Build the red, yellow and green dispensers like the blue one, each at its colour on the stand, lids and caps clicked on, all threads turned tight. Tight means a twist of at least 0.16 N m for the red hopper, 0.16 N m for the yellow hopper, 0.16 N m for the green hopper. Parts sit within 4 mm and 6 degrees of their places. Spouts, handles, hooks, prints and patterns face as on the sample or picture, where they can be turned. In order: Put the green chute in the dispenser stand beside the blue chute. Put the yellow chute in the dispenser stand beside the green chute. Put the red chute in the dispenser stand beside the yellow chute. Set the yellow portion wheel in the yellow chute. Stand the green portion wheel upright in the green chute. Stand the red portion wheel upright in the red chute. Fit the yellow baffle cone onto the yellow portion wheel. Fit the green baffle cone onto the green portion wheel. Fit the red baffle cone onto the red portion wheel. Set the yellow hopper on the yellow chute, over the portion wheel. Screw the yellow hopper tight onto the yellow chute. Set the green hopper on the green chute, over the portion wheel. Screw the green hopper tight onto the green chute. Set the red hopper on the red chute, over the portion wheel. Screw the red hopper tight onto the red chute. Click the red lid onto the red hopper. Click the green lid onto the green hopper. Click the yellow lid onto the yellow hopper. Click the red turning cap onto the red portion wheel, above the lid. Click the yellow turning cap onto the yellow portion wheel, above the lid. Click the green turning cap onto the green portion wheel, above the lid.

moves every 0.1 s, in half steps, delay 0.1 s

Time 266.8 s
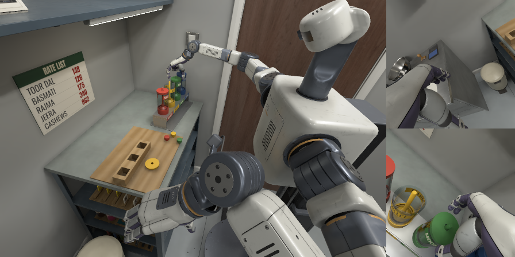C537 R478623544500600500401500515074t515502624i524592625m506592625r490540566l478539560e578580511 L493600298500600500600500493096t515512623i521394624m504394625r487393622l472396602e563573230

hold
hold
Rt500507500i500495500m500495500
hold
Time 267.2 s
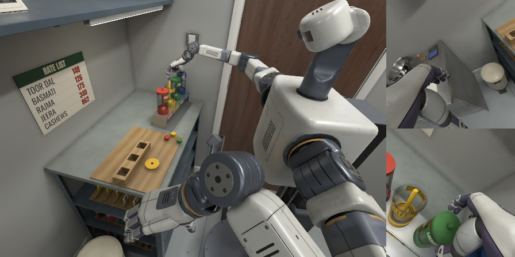C537 R478624544500600500401500515073t515503624i524591625m506591625r490540566l478539560e578580511 L493600298500600500600500493096t515512623i521394624m504394625r487393622l472396602e563573230

Rt500507500m500495500
Rt500506500i500495500m500495500
Rt499500500i500495500m500495500
Ri500495500m500500501
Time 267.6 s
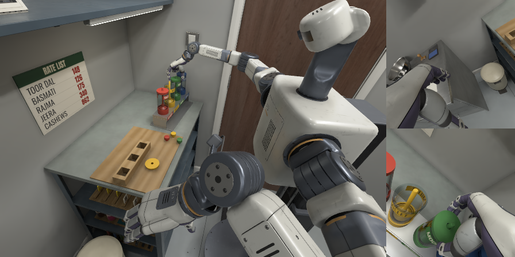C537 R478624544500600500401500515062t515508624i524584625m506586625r490540566l478539560e578580511 L493600298500600500600500493096t515512623i521394624m504394625r487393622l472396602e563573230

Rt500502500i500501500m500499500
Rt501515500i500496500m500495499r500500499l500500499
Rt502528497i499490499m500488498r500500497l501500497
Rt502535494i499484498m500484497
Rt502532494i499484498r500500497
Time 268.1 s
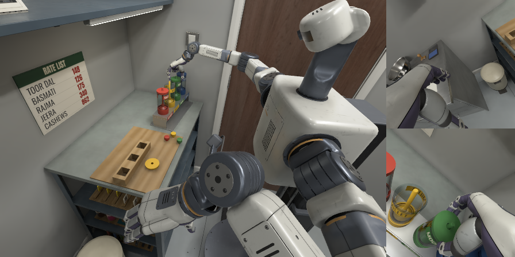C537 R478624544500600500401500515059t515511624i524584625m506585625r490540564l479539558e578580511 L493600298500600500600500493096t515512623i521394624m504394625r487393622l472396602e563573230

Rt502533493i499483498m499483496r500500497l501501497
hold
Rr500500497
Rt503533493r500500497l500500498
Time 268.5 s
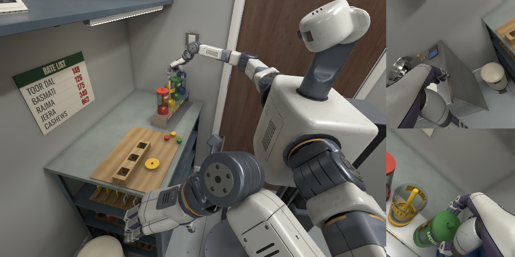C537 R478624544500600500401500515058t515511625i524583625m506585625r491540560l479540554e578580511 L493600298500600500600500493096t515512623i521394624m504394625r487393622l472396602e563573230

hold
R500498500
R500492500i498483498r499501498l500501498
R500488500
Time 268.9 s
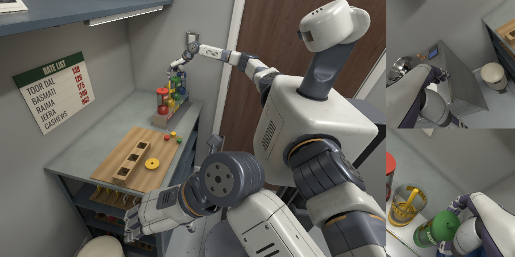C537 R478623544500600500401500515058t515511625i524583625m506585625r490540558l479540553e578580511 L493600298500600500600500493096t515512623i521394624m504394625r487393622l472396602e563573230

R500488500
hold
Rm500483497r500502499l500501499
R500496500
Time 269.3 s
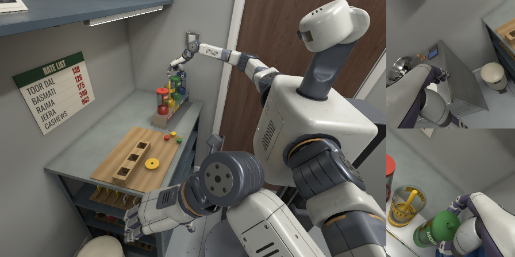C537 R478622544500600500401500515058t515511625i523583625m506585625r490542556l478542551e578580511 L493600298500600500600500493096t515512623i521394624m504394625r487393622l472396602e563573230

hold
R500502500
R499510498t502525496i499487499m500487498
R499512498t500509500i500496500m500496500
R500512500t500499500i500501500m500501500
Rt500497500i500503500m500503500
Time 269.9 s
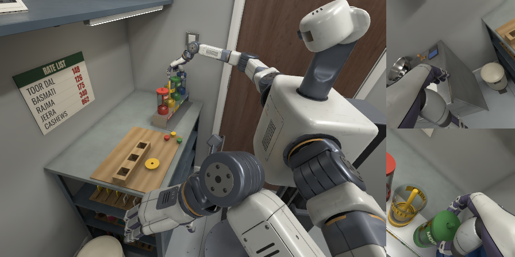C537 R478624544500600500401500515060t515510625i524583625m506585626r490543556l478542551e578580511 L493600298500600500600500493096t515512623i521394624m504394625r487393622l472396602e563573230

Rt500496500i500505500m500505500
Rt500487500i500512500m500513500r500499504l500499504
Rt500489500i500509500m500509500l500499503
Rt500494500m500504500r500498507l501498506
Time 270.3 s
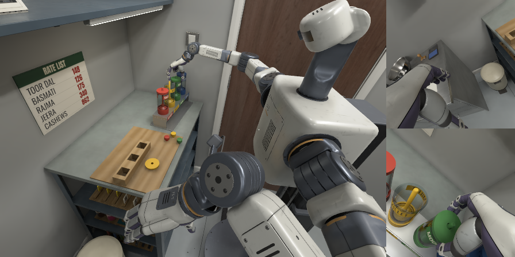C537 R478624544500600500401500515077t515501625i524592626m507594626r490542558l478541552e578580511 L493600298500600500600500493096t515512623i521394624m504394625r487393622l472396602e563573230

R500496500l500499503
R500482500r500500504
R499466496i500499500m500500499r500500504l500499504
R496456476500494500500t500505501i500497501m500498500r500500502l501500502
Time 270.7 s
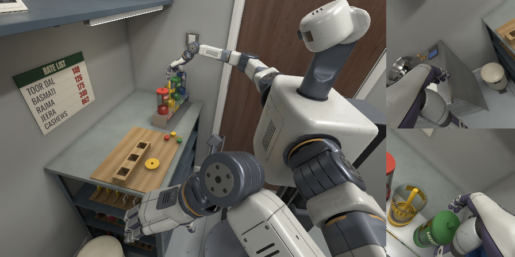C537 R478622544500600500401500515082t515498625i524595625m507595626r490541564l478540556e578580511 L493600298500600500600500493096t515512623i521394624m504394625r487393622l472396602e563573230

R495456450500488500500t500501500i500499500m500499500r500500502l501500503
R491468424500482500500i500501500m499500500
R489482403500476500500t500498499m500501500
R487492393500474500500
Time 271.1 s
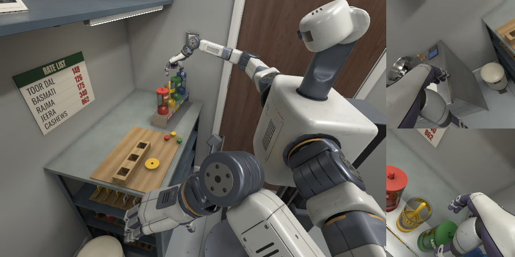C537 R477614532499600500400499505080t515499625i524594626m506595625r490541566l479539560e579579511 L493600298500600500600500493096t515512623i521394624m504394625r487393622l472396602e563573230

R487494393500474500500
R487494393499472498500
R487492393497472499500
R487490393498474501500e480500502
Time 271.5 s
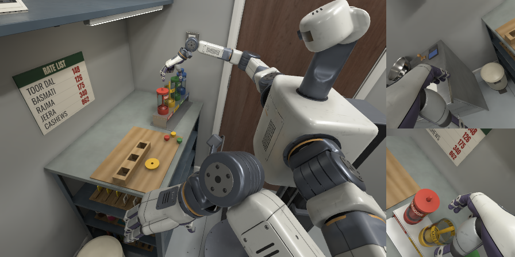C537 R474613509500600500401500486081t515499624i524595626m506595626r490541566l479539560e578579511 L493600298500600500600500493096t515512623i521394624m504394625r487393622l472396602e563573230

R486492391500474500500
R487498393500474500500
R487508393499472498500
R486520395499472498500
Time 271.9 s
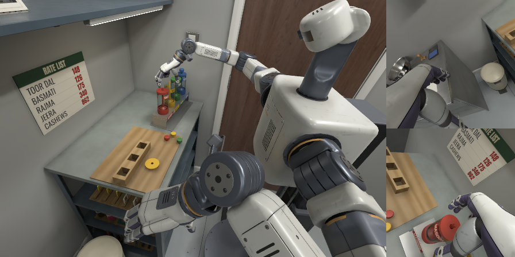C537 R471612486500600500406500467081t515498624i524595626m506595626r490541566l479539560e571581510 L493600298500600500600500493096t515512623i521394624m504394625r487393622l472396602e563573230

R487532400498472501500
R489546403498472501500
R490554408500472500500
R489562413500472500500e459524487
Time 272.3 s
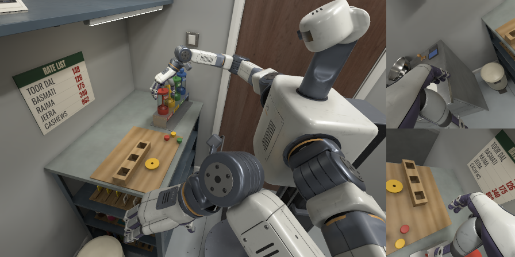C537 R469619465500600500414500449081t515498624i524595626m506595626r490541566l479539560e563586508 L493600298500600500600500493096t515512623i521394624m504394625r487393622l472396602e563573230

R490568415500474500500
R490568415500474500500
R490568415500474500500
R488568416498474501500
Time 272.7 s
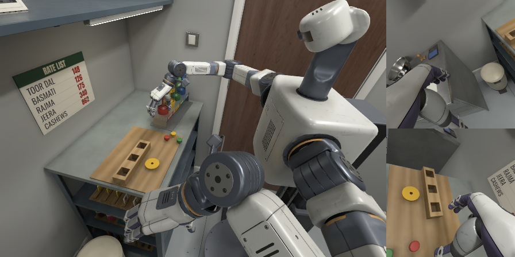C537 R467633447500600500426500433081t515498624i524595626m506595626r490541566l479539560e553592504 L493600298500600500600500493096t515512623i521394624m504394625r487393622l472396602e563573230

R489568417498474501500
R491568416500474500500
R490566415500474500500
R490568415500474500500e448536456
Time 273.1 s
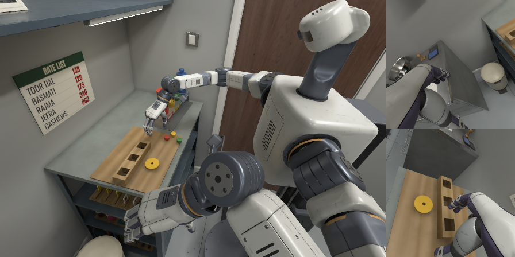C537 R465647430500600500440500420081t515498624i524595626m506595626r490541566l479539560e543601496 L493600298500600500600500493096t515512623i521394624m504394625r487393622l472396602e563573230

R489566417500474500500
R491564419500474500500
R493560430500478500500
R494552456498486501500
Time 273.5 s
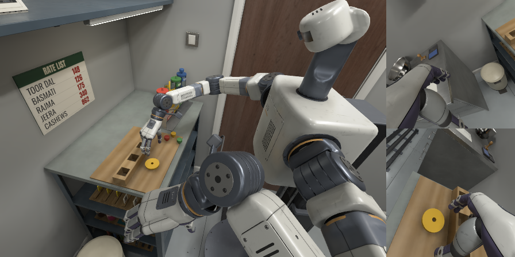C537 R463661412500600500456500410081t515498624i524595626m506595626r490541566l479539560e533609486 L493600298500600500600500493096t515512623i521394624m504394625r487393622l472396602e563573230

R498540480498494501500
R501522497
hold
hold
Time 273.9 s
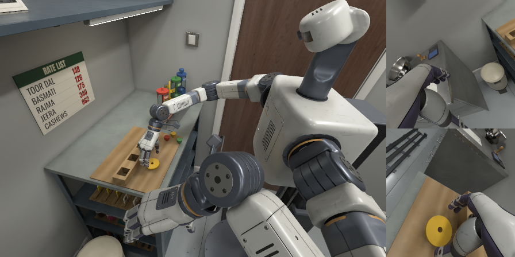C537 R462668408500600500460500408081t515498624i524595626m506595626r490541566l479539560e532612483 L493600298500600500600500493096t515512623i521394624m504394625r487393622l472396602e563573230

hold
R499512498
R499524498
R499530498
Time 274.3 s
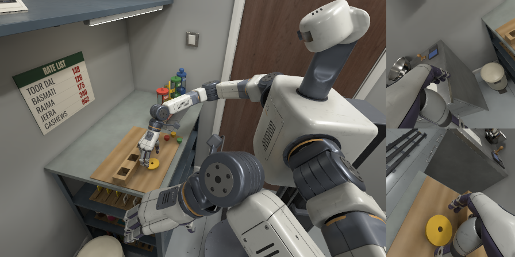C537 R462670408500600500460500408081t515498624i524595626m506595626r490541566l479539560e532613483 L493600298500600500600500493096t515512623i521394624m504394625r487393622l472396602e563573230

R500528500t500505500i500496500m500495500
R500526500
R500524500t500505500i500496500
R500516500t500505500i500496500m500495500
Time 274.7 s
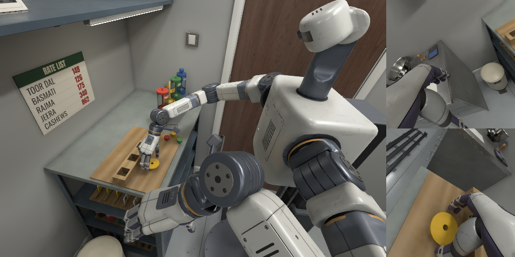C537 R462676408500600499460499408074t515503624i524591626m506591626r490541566l479539560e532615481 L493600298500600500600500493096t515512623i521394624m504394625r487393622l472396602e563573230

Rt500505500i500496500m500495500
Rt500505500i500496500m500495500
Rt500505500i500496500m500495500
Rt500505500i500496500m500495500
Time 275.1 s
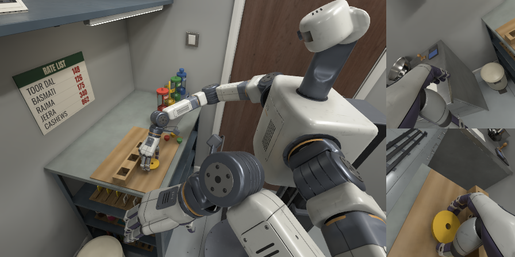C537 R462677408500600499460499408064t515507624i524587626m506586626r490541566l479539560e532616481 L493600298500600500600500493096t515512623i521394624m504394625r487393622l472396602e563573230

Rt500499500i500501500m500495500
Rt500506500i500498500m500497499
R500498500t501519498i499492499m500493498r500500497l500500498
R500490500t502532495i499486499m500488497
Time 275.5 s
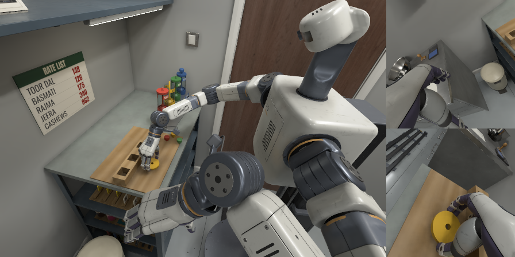C537 R462677408500600499460499408061t515509624i524586625m506583625r490541566l479539559e532616481 L493600298500600500600500493096t515512623i521394624m504394625r487393622l472396602e563573230

R500482500t502533494i499485499m500485497r500500497l501500497
R500474500t502534493i499483498m500482496r500500497
R500470500i498482498r500500497l501501498
R500472500r500500497l500500498e495482506
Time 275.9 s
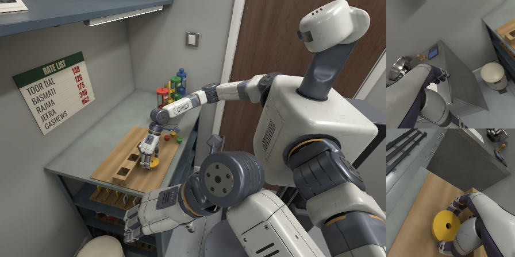C537 R462672408500600499460499408058t515511624i524585625m506583625r490541562l479540556e532614482 L493600298500600500600500493096t515512623i521394624m504394625r487393622l472396602e563573230

R500480500r500500497l500500498
R500490500
Ri498483499r500501497l500501498
hold
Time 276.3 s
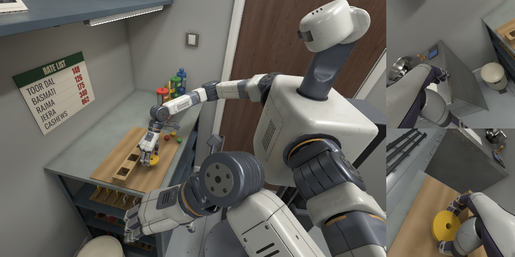C537 R462669408500600499460499408058t515511624i524585625m506583625r490541559l479540554e532612483 L493600298500600500600500493096t515512623i521394624m504394625r487393622l472396602e563573230

hold
R500488514502504499500r499501498l500501498
R503476532502510499500
R504460555500518500500
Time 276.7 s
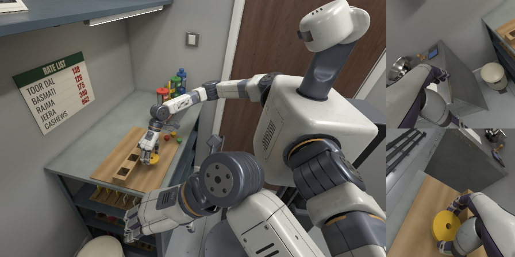C537 R462667411500600500457500410058t515511624i524585626m506583625r490542556l478541552e533610485 L493600298500600500600500493096t515512623i521394624m504394625r487393622l472396602e563573230

R507448573500526500500
R506438586500530500500
R506434590500532500500
R508436589500530500500
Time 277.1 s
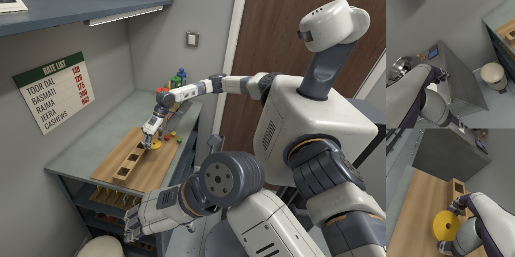C537 R463655428500600500440500420058t515511624i524585626m506583625r490542556l478542551e543603495 L493600298500600500600500493096t515512623i521394624m504394625r487393622l472396602e563573230

R507434592500532500500
R506436590500530500500
R506434593500532500500e550452534
R506434590500532500500
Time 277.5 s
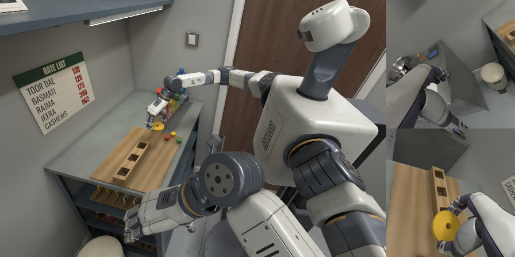C537 R465641447500600500423500436058t515511624i524585626m506583625r490542556l478542551e554594503 L493600298500600500600500493096t515512623i521394624m504394625r487393622l472396602e563573230

R508434589502532499500
R506434590502530499500
R507434592500532500500
R506434590500532500500
